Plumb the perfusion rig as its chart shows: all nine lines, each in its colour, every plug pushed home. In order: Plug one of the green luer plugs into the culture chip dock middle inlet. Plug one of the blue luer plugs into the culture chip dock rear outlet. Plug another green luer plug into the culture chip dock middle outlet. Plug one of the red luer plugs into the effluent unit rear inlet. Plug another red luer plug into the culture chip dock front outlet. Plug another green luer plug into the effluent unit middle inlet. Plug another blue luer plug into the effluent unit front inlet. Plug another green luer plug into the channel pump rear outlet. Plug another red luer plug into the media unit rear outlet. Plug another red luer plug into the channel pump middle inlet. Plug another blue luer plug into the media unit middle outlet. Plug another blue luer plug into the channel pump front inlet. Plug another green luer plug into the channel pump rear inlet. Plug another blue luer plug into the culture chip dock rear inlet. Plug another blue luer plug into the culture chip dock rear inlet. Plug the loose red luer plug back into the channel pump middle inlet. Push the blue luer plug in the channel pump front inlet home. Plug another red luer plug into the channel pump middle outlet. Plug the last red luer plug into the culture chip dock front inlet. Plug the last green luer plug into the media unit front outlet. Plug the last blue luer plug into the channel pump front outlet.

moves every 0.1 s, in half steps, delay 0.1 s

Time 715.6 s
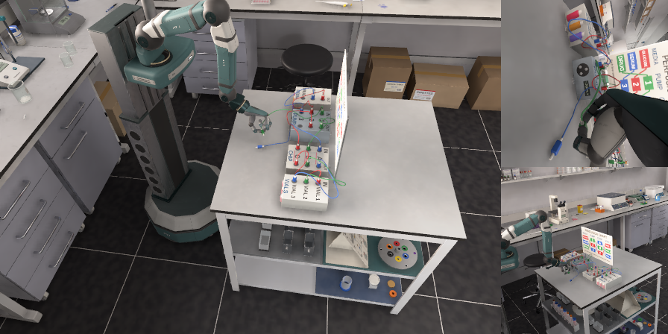C549 R502773539519584450597491521002t517534606i519556609m506545562e462641557

R524446527528520486500
R528450529530518485500
R531454531531518486500
R534456534531518486500
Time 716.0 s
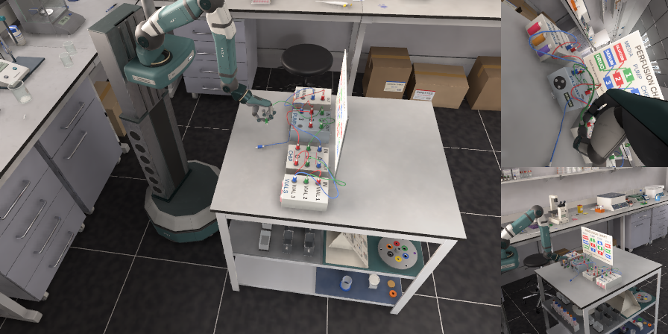C549 R507762546522591466598478504002t517534606i519557609m506545562e458631562

R535460536531516486500t502510495i502489493m500500501
R538464539531516486500t502512494i502488492
R541468539533516488500t502514493i501486491
R542472540533514488500t502515492i501485490
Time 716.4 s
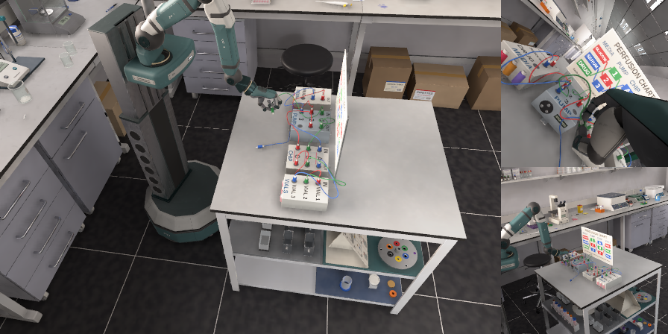C549 R514754554528595484594470486001t518534606i521556609m506545563e456626566

R543476542533514488500t502517491i502484489
R543480542534514489500t503518490i503483488
R543484542533514490500
R546488542533514490500
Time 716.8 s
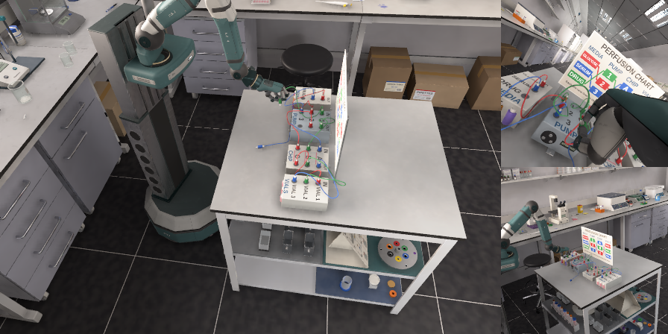C549 R523749563534594503589468469002t517534607i518557609m506546563e456624571

R548492543534514489500
R546498544535514491500
R545500543534514492500
R546504542534512492500
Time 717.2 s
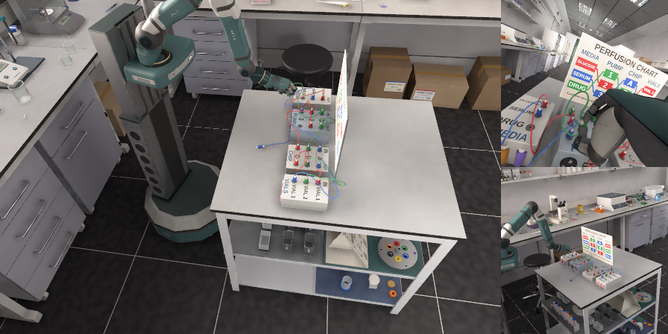C549 R533747572542588522583472452002t517534607i519557609m506546563e458626575

R546510542534512492500
R545518540535514493500
R542522537535514493500
R539530534535514493500
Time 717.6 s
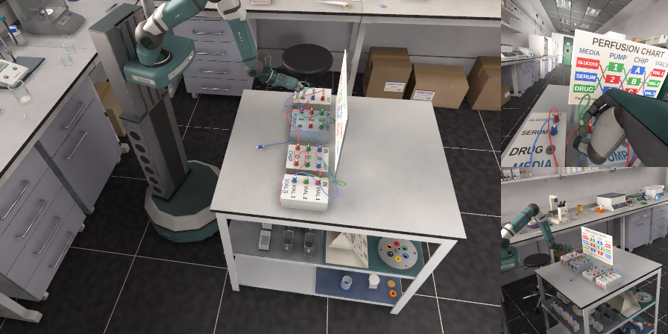C549 R544749582550577540576484437002t517534607i519557609m506546563e464634580

R535538530534514495500t502516491i503484489
R528544523530512496500t502515492i503486490
R520544517524510496500t502516491i503484489
R511536509516506496500i503485489
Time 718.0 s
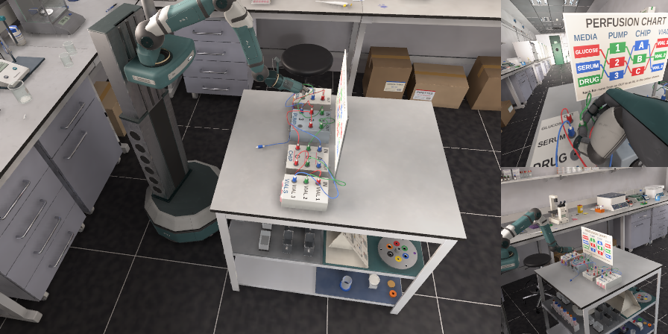C549 R551756588556566551570496429002t517534607i519557609m506546563e468643582

R506524503509504497500t502511494i502489493m500500499
R501510501t502509495i502491494
hold
R499500499t501509496
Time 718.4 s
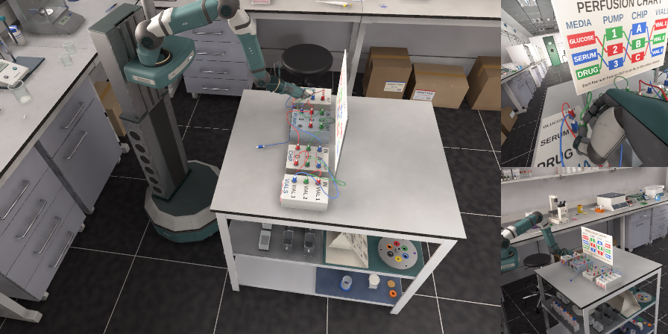C549 R552761590559561554567500426002t518534607i518557609m506546562e470649583

hold
hold
R500506500499498501500
R501512501497498503500
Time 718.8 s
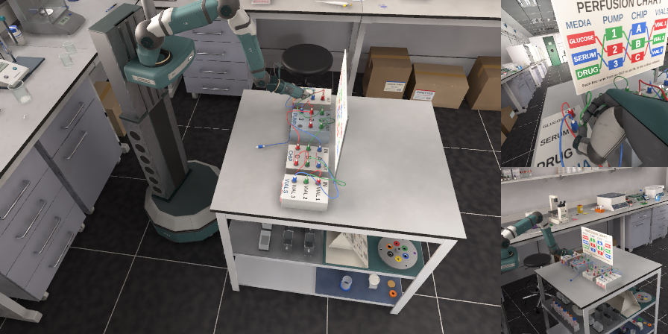C549 R552761590559561553567500426002t518534606i520556609m506545562e470649582

R503518500496498501500
R503520500496498501500
R500518503497498503500
R499514504499498501500
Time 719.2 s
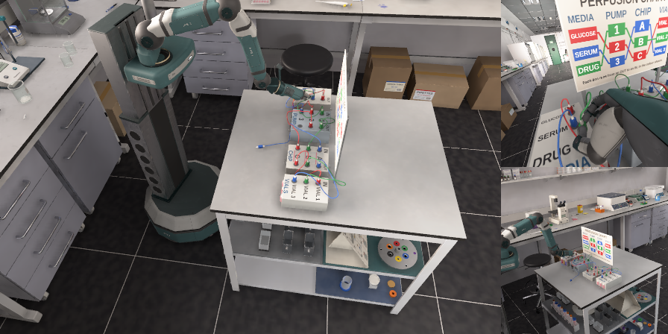C549 R553765590557563553568499427002t518534606i520556609m506545562e471652582

R497508508
R496504516500498500500
R495500521500496500500
R495498521500496500500
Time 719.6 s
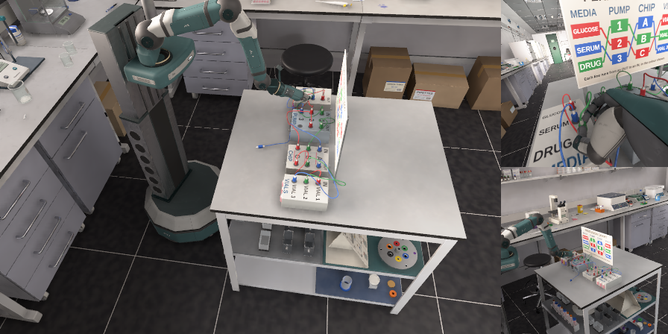C549 R552767593556564554570499428002t518534606i520556609m506545562e472653584

R494500520500496500500
R496500518500496500500
R497500511
R499500501
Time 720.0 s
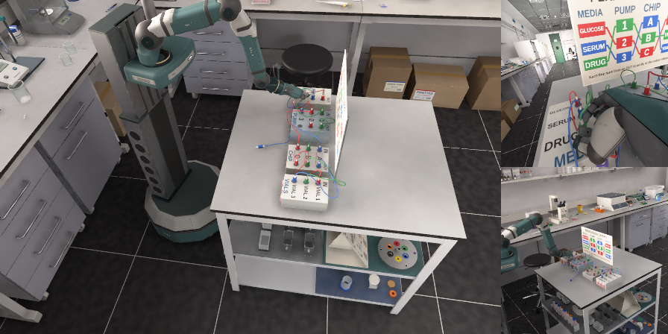C549 R551767596554564555571499430002t518534606i520556609m506545562e472653586

R500500492500502500500
R503500486
R503500486500502500500
R502500490500502500500
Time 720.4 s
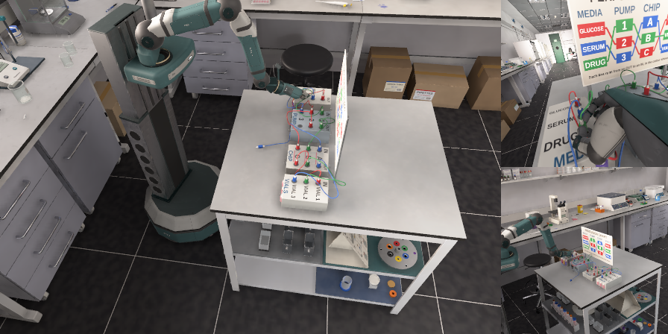C549 R551767595555564554571499430002t518534606i520556609m506545562e472653585

R502500493
hold
hold
hold
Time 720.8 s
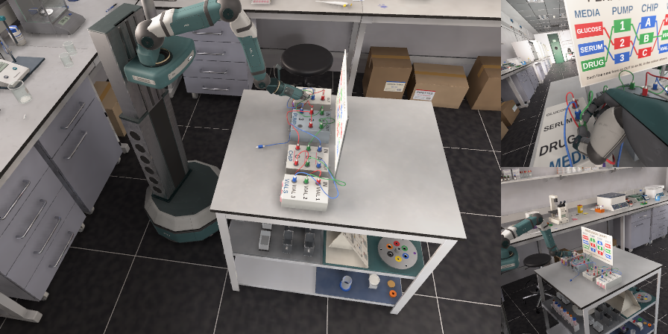C549 R552767594555564554570499429002t518534606i520556609m506545562e472653584

R501498496496498507500
R503498492490496513500
R503496492484490518500t501510495i501490494m500500501
R504496493479486521500t500509496i500491495
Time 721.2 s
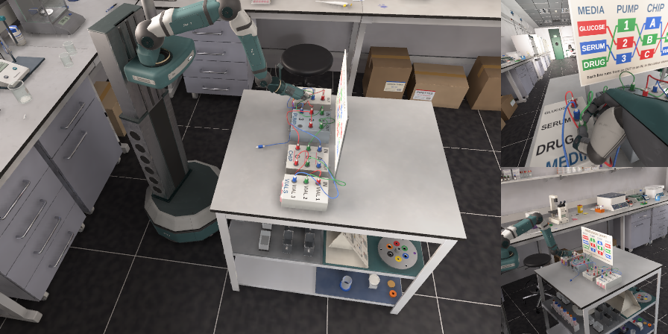C549 R552767593550569552572500431002t518534606i520556609m506545562e471651584

R506498494476482521500t501510495i500490494
R506498497474480519500t501509496i500491495
R504498499474478519500
R503498500476478518500
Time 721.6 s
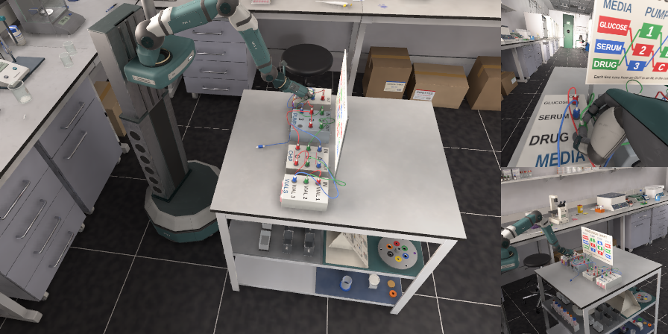C549 R552767592533584544581500441002t517534607i519556609m506545563e470647583

R503498500481480515500
R503500500486486511500
R503500500493492507500
hold
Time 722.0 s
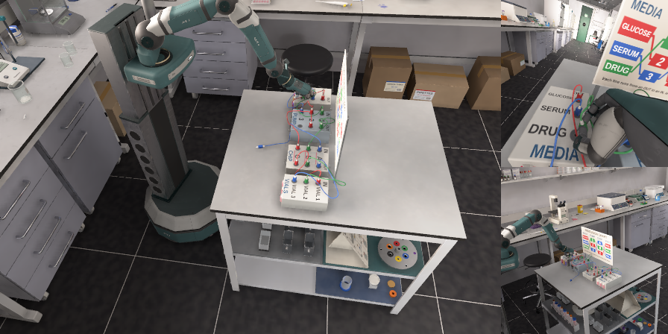C549 R552767591519591536587501451002t517534607i519556609m506546563e469645584

hold
R500502503503502500500
R498502507504504501500
R498502513
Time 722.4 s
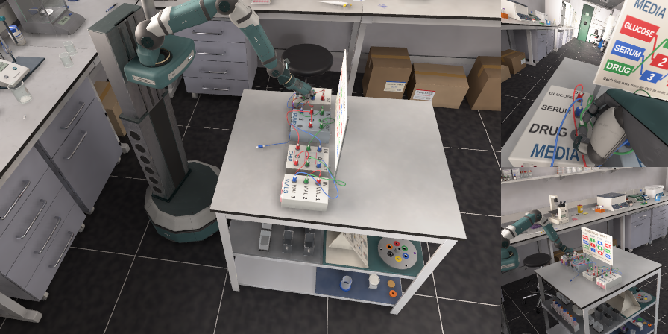C549 R552768592518591537587502451002t517534607i519556609m506546563e469646584

R500500514503502500500
R498500513507506496500
R497500508511512492500
R496500501519518487500
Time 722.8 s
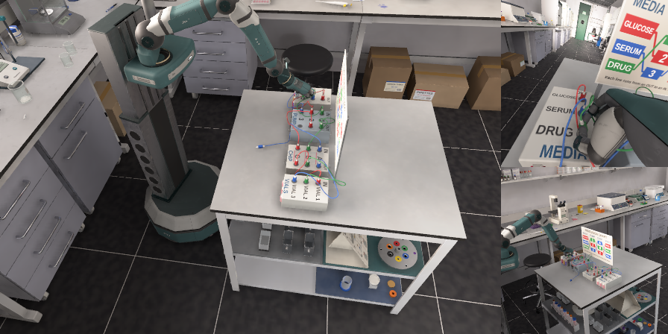C549 R552768594521589540585503448002t517534607i519557609m506546563e469646585

R496500499521522485500
R494500497523522483500
R494502497524522482500
R493502496524520479500
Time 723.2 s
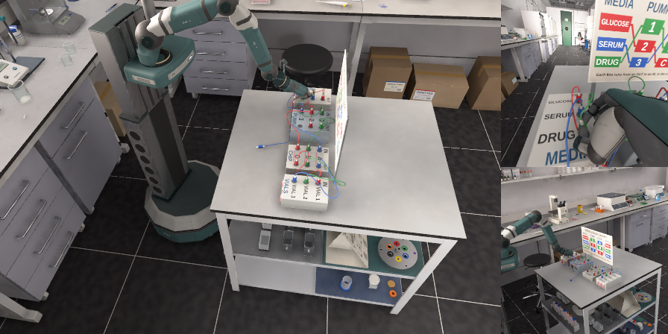C549 R552767594537579549577503436002t517534607i519557609m506546563e470647585

R494502494521518479500t502510495i502490494
R496502496519514482500
R497502497514510486500t501509496
hold
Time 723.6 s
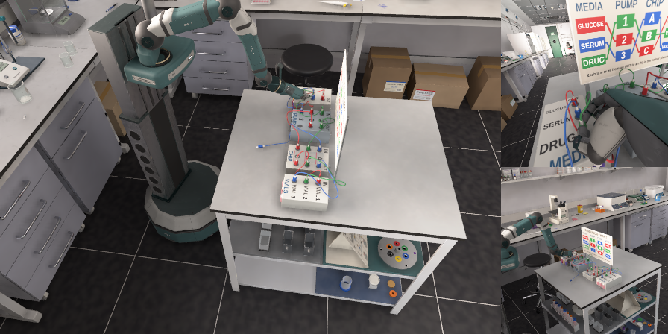C549 R552767594552566554570504428001t518534606i521556609m506546563e471651584

R499498499503502497500
hold
R500500500
hold
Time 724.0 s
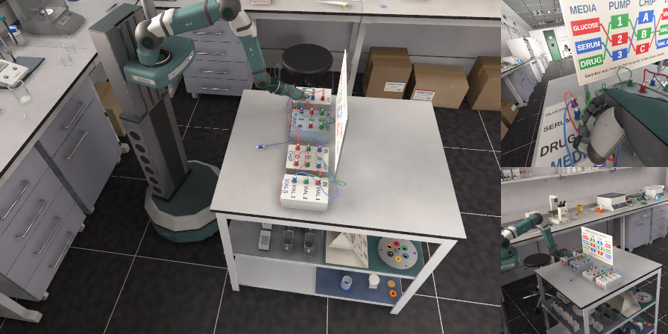C549 R551767594555563555569504427001t517534607i521556609m506546563e471652584

hold
R500502500499500501500
R500504500
hold
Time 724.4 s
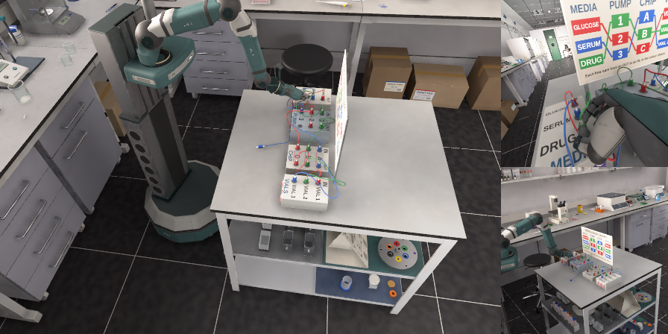C549 R552767594554564555569504428001t517534606i521556609m506546563e472652584

R500504500
R499504501t502511495i500490494
R497506503t501512494i500488493
Rt502514492i501486491
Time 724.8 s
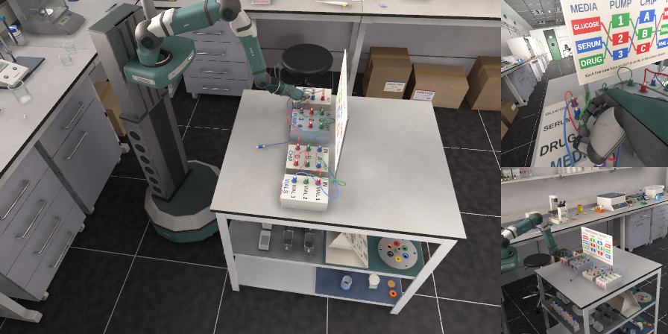C549 R551767594554564555569504428001t518535606i521556609m506546563e472652584

R496506499t502516491i501485490
R497506497t502517490i502483488
R500508497t502518490
R501508499
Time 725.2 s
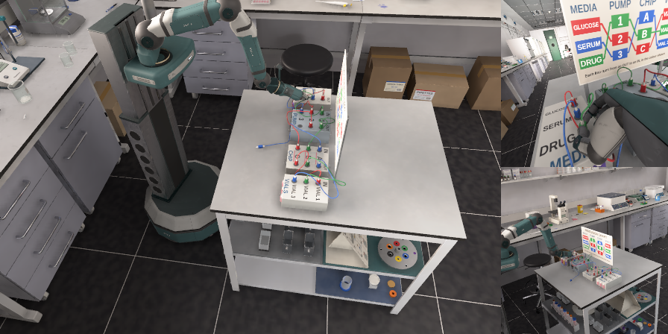C549 R551767594554564555569504428002t518534606i519556609m506546563e472652584

R501510501
R500514503
R499516501
R496516501
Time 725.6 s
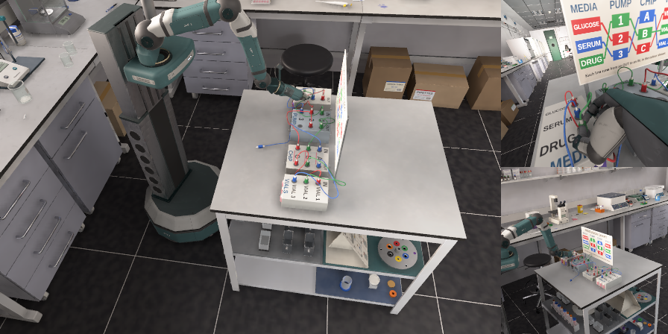C549 R552767594555563555569504428002t518534606i519556609m506546563e472653584

hold
hold
hold
hold
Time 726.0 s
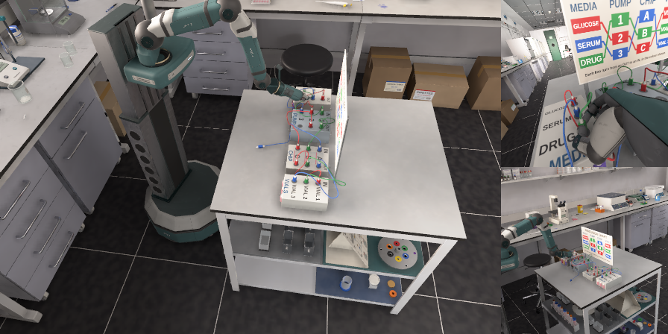C549 R551768594554563555569504428002t519534606i519557609m506546563e472653584

hold
hold
hold
hold
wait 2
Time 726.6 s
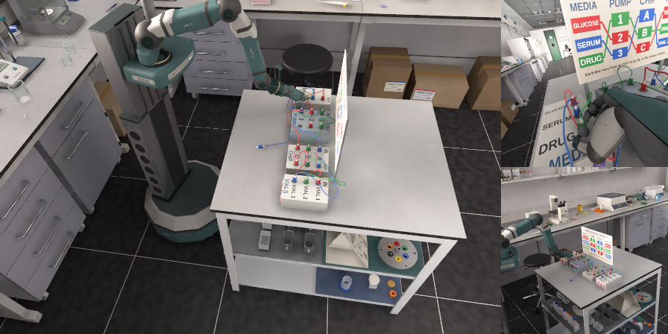C549 R551768594554564555569504428001t519535606i519556609m506546563e472653584

hold
hold
hold
hold
hold
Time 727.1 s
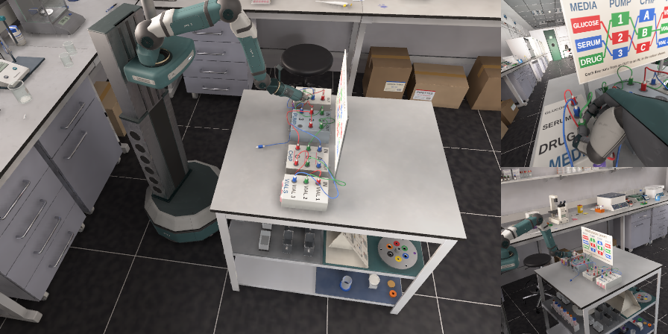C549 R551768594554564555569504428001t519535606i519556608m506546563e472654584

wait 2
R500504500499498501500
R500500500493496501500
R501498496484492501500
R504498493476486504500
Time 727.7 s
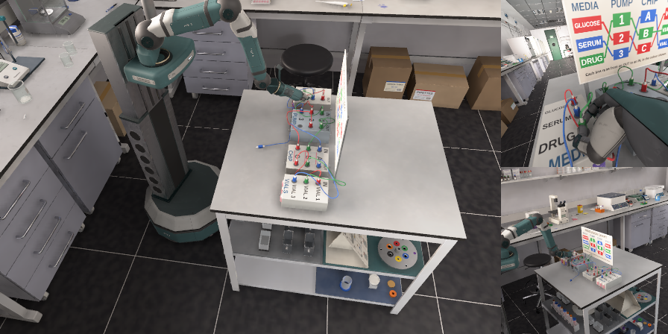C549 R551768594553565554570502428001t519535606i519556609m506546563e472653584

R504498493472482508500t501514493i502486491m500500499
R506498494472480514500t500510495i501490494
R506498497471480519500t500508496i501491495
R504500496474480519500
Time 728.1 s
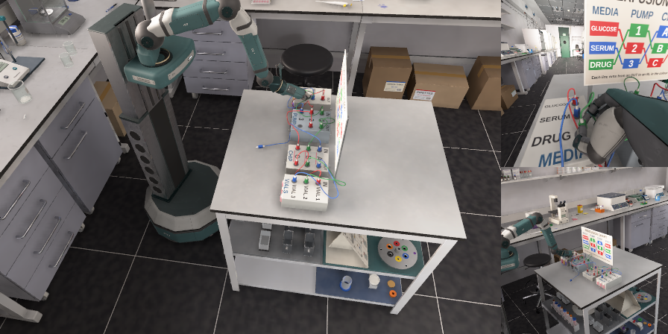C549 R552768592543577547578494438001t518535606i519556609m506546562e471650584

R503500497480482517500
R503500497484486513500
Rm500500501
hold
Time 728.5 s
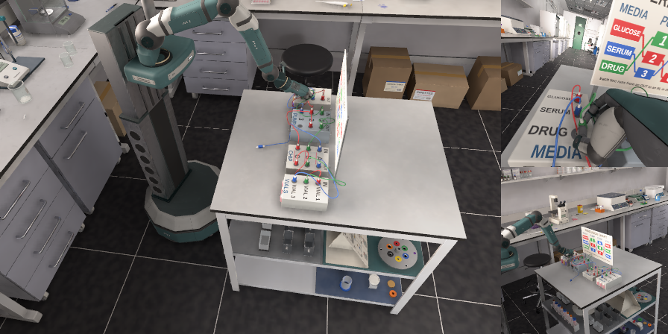C549 R552768591528588538586495449001t518535606i519556609m506545562e470647584

R500500500500500500500
hold
hold
R500500506501500504500
R500500511501500510500
